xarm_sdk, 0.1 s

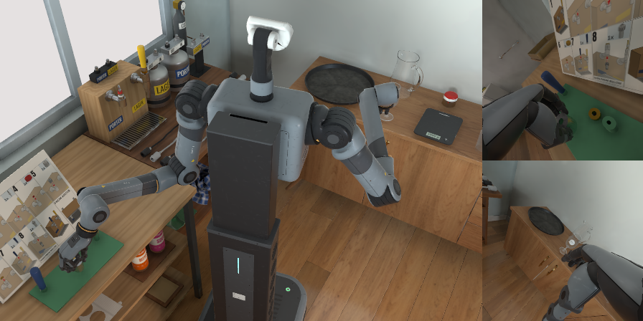R 512 -324 212, 0 0 -100, 100 0 0, 96, tips 17 -13 122, 29 106 123, 6 107 125, -18 107 121. L -348 493 67, 0 -1 -100, 84 -54 1, 24, tips 17 -26 124, 25 -66 124, 6 -67 125, -14 -43 56. Base. Camera -1064 -322 1395, 69 24 -68, 32 -95 -1
right.set_servo_cartesian([511.5, -324.2, 211.7, -180.0, 0.0, 90.0])
right.set_gripper_position(850)
right.move_thumb(16.8, -12.7, 121.9)
right.move_index(29.1, 106.0, 123.5)
right.move_middle(5.6, 107.0, 124.6)
right.move_ring(-18.0, 106.8, 121.1)
left.set_servo_cartesian([-347.7, 492.6, 66.9, 179.5, 0.4, 57.4])
left.set_gripper_position(212)
left.move_thumb(17.1, -25.7, 123.6)
left.move_index(25.2, -65.7, 124.3)
left.move_middle(5.6, -66.5, 124.9)
left.move_ring(-13.5, -42.6, 56.3)
base.move(0.0, 0.0, 0.0)

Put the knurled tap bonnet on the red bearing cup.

left.set_servo_cartesian([-350.4, 500.9, 75.9, 179.9, -0.3, 57.4])
left.set_gripper_position(81)
left.move_thumb(19.0, -46.2, 117.7)
left.move_index(24.2, -56.7, 122.4)
left.move_middle(5.6, -55.6, 120.9)
left.move_ring(-13.4, -42.2, 56.4)
